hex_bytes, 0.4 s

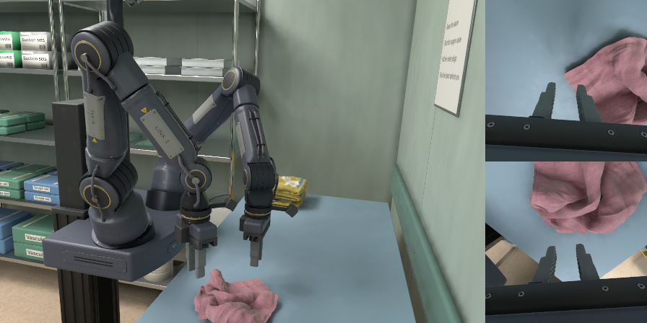R -93 461 838, 0 100 0, 57 0 -82, 28. L 51 501 973, 0 100 0, -26 0 -96, 30. Base. Camera 1409, 1 24 97, 100 -3 0

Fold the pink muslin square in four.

800800800800800800BF080180E83C8037FC7E4BB0800800800
